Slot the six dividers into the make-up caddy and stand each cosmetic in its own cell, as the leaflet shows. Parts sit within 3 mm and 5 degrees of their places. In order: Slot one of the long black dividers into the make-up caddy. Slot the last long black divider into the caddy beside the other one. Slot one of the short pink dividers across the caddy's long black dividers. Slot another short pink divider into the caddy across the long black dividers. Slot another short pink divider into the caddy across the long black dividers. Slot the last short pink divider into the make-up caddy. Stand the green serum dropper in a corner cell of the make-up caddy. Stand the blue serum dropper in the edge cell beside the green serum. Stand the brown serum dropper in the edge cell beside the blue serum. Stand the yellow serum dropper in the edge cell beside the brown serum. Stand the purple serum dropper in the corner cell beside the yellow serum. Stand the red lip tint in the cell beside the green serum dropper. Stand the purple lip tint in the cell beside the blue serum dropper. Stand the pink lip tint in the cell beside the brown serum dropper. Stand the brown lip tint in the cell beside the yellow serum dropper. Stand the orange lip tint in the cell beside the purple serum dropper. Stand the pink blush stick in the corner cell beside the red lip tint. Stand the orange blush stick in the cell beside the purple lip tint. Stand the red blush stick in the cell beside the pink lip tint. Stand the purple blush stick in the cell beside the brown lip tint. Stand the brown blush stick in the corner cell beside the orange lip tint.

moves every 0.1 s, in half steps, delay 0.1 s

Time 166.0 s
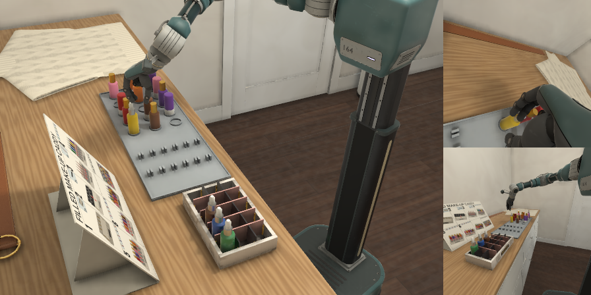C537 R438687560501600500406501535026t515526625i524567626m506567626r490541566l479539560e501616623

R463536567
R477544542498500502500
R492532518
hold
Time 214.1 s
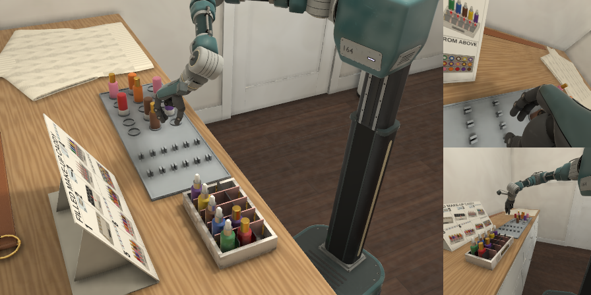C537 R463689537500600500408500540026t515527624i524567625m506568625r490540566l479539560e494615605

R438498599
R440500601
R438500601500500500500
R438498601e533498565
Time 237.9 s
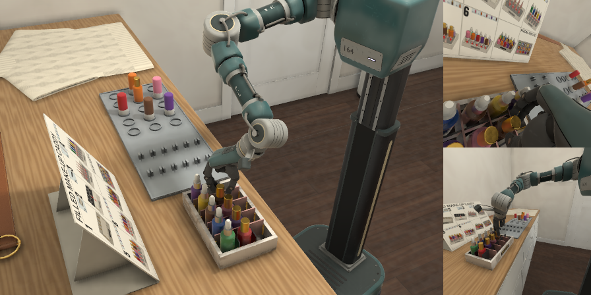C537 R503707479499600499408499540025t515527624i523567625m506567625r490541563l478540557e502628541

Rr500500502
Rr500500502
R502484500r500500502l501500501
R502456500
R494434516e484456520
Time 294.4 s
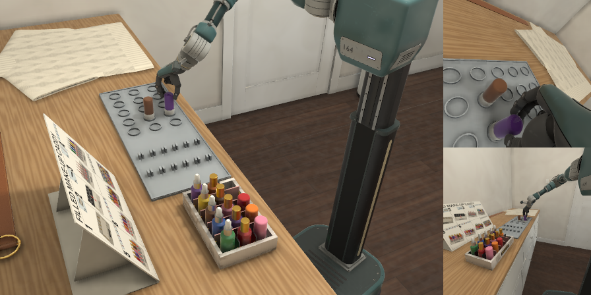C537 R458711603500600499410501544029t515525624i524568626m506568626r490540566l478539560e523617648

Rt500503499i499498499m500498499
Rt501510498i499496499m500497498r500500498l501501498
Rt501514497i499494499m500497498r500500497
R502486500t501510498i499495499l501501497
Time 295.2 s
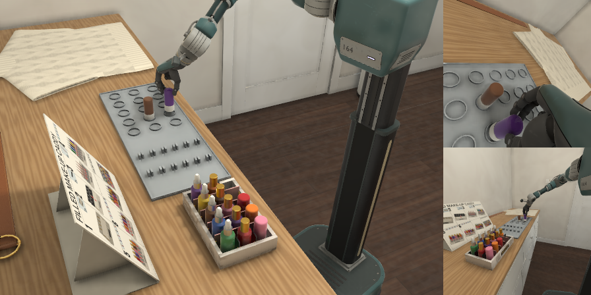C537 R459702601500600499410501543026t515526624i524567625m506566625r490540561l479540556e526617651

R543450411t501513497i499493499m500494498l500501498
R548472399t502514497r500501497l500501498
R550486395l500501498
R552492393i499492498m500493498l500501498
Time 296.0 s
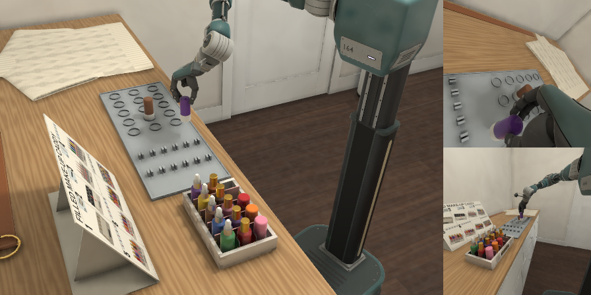C537 R477693562500600500410500543026t515526624i524567626m506566625r490542557l478542551e503616625

R554498395
R554498395
R554498395e464504383
R552498395
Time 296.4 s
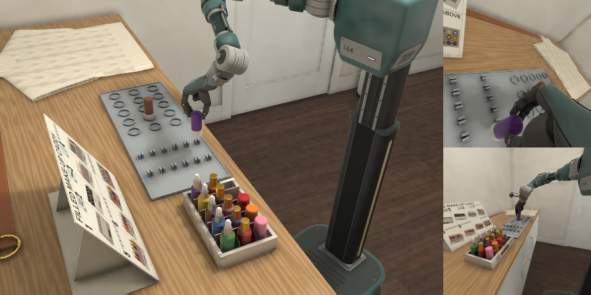C537 R487693540501600500410501544026t515526624i524567626m506566625r490542556l478542551e493617602

R552498395
R552500397t500514496m500494498r500501500
R552500397e502512382
R554498397e508508388
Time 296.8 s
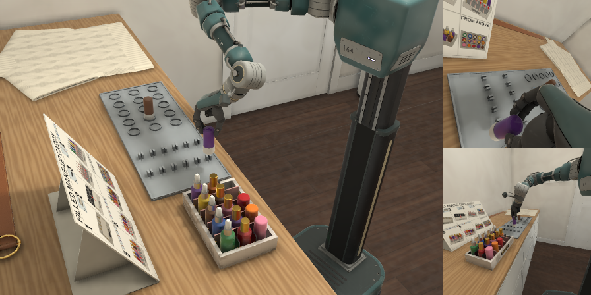C537 R497693519501600500410501544025t515526624i524567626m506566625r490543556l478542551e491619577

R554496395e518512386
R554498395498500498500e524514394
R552498397e532500392
R548502407e536488401
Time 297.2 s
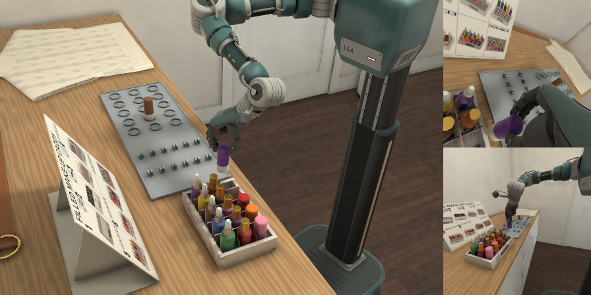C537 R507693498502600500410502544025t514526624i524567626m506566626r490543556l478542551e495621554

R539510423e535494417
R527512448
R514508476
hold
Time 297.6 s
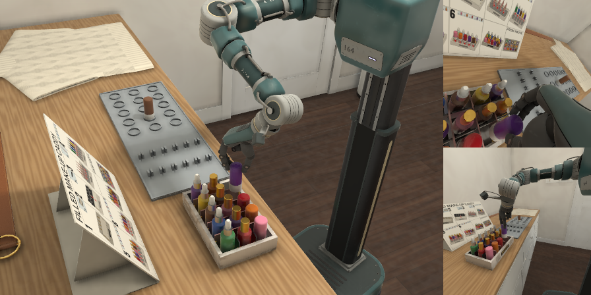C537 R513695484502600500410502544025t514526624i524567626m506566626r490543556l478542551e500621542

hold
hold
R502502500498500502500
R502506500
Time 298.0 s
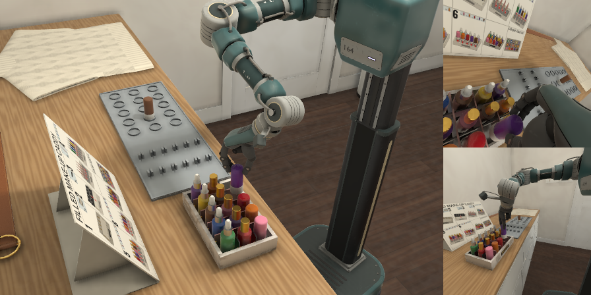C537 R513695484502600499410502544025t514526624i524567626m506566626r490543556l478542551e500621542

R502514502498500502500
R502520500
R502528500
R502536500
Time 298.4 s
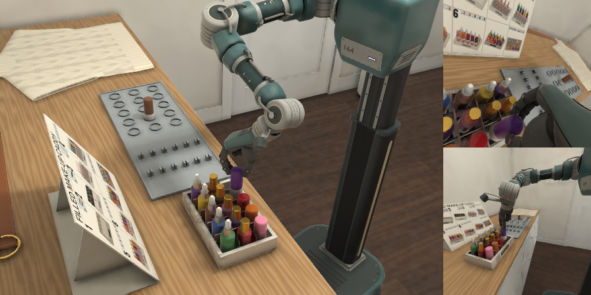C537 R513698484501600498410502544025t514526624i524567626m506566626r490543556l478542551e501623542

R502544500
R502546500
R502538500e506518494
R502530500t502514497e506512492
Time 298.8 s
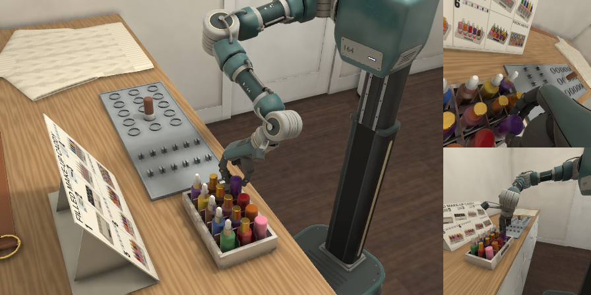C537 R513707484501600498410502544025t514526624i524567626m506566626r490543556l478542551e502628541

R502518500
R504512500
hold
hold
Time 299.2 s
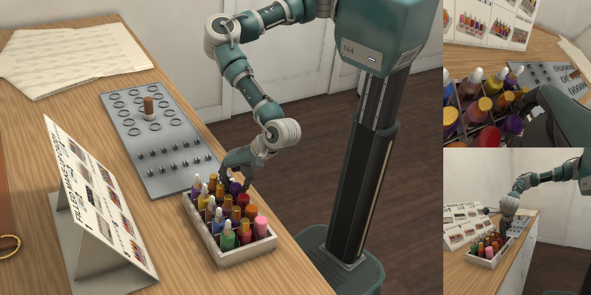C537 R513711484501600498410502544025t515526624i524567626m506566626r490543556l478542551e502629541

hold
Rt501507499i500496499m500497499
Rt499500500i500499500m500499500
Rt500499500i500501500m500501500
Rt500499500i500502500m500502500
Rt500499500i500503500m500503500
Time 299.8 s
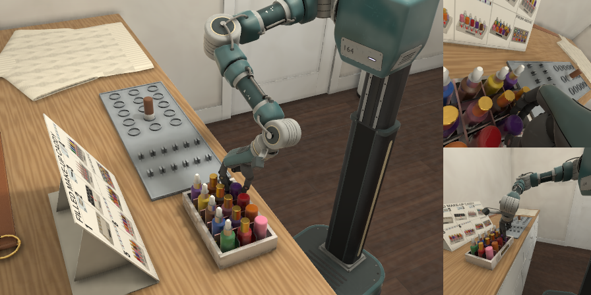C537 R513711484501600498410502544029t515524625i524568626m506567626r490543556l478542551e502629541

Rt500498500i500503500m500503500
R502500500t500496500i499505500m500505500r500498503l501498502
Rt500497500i500503500r500497504l500499503
Ri500502500r500498506l501498506
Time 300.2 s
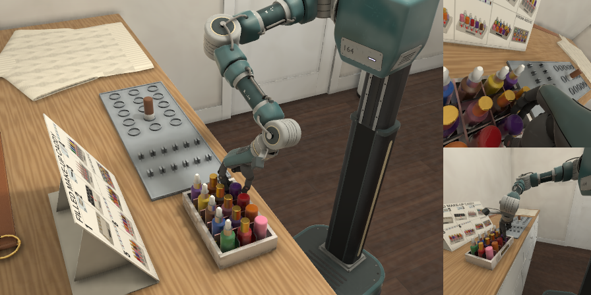C537 R513711484501600498410502544036t515522625i524573626m506572626r490542558l478541552e502630541

Rl500499504
Rr500500503
Rr500500502l500500502
Rr500500502
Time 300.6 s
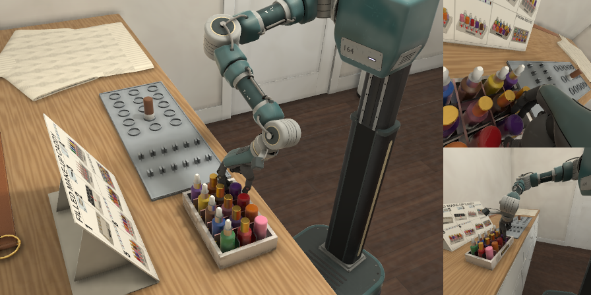C537 R513711484501600498410502544038t515520625i524573626m506573626r490540564l478539558e502630541

Rr500500502
Rr500500502l500500502
R502494500
R502470500
R498444506l501500500
R481434532
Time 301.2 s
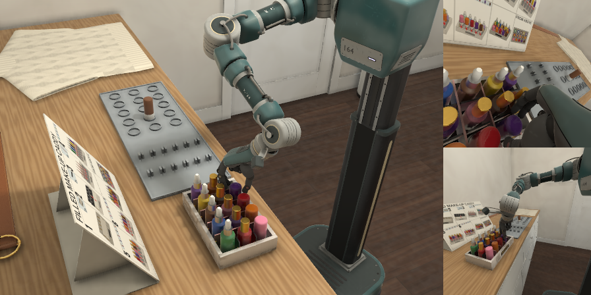C537 R513708484501600498410502544038t515520625i524573626m506573626r490540566l478539560e501627542

R461444563e463454567
R445464587
R440484595502500500500
R438498597
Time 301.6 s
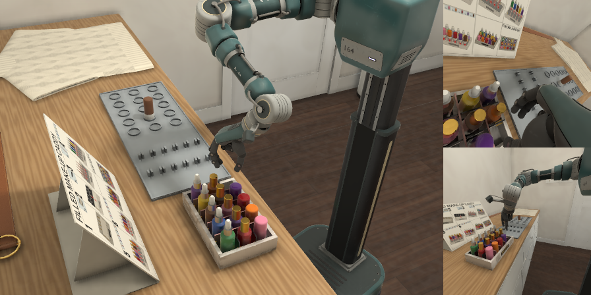C537 R504698497501600498410502544038t515520625i524573626m506573626r490540566l479539559e494620559

R438498595e478480604
R438498595
R440500595
R440500597
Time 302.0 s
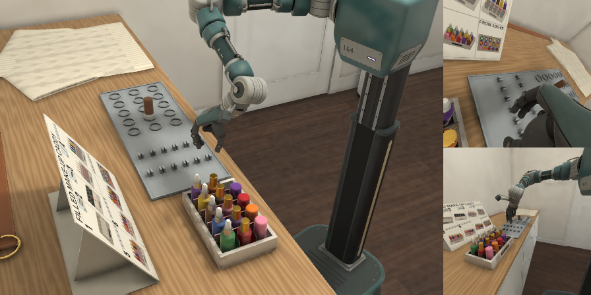C537 R491698517501600498410502543038t515520625i524573626m506573626r490540566l479539559e491616581

R438500599502500500500e506486610
R438498599e514486606
R438498595e520492606
R440498595e530496602
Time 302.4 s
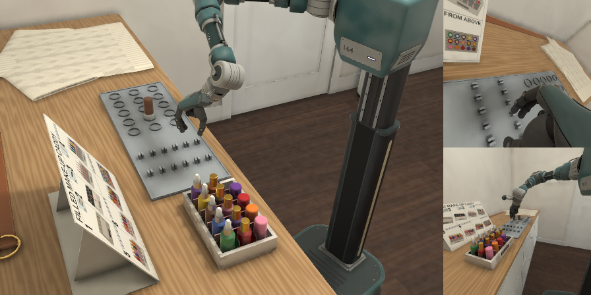C537 R478698537501600499410502543038t515520625i524573626m506573626r490540566l479539559e493614603

R438500597e532498597
R438498597e539500591
R438498599e543500587
R440498597
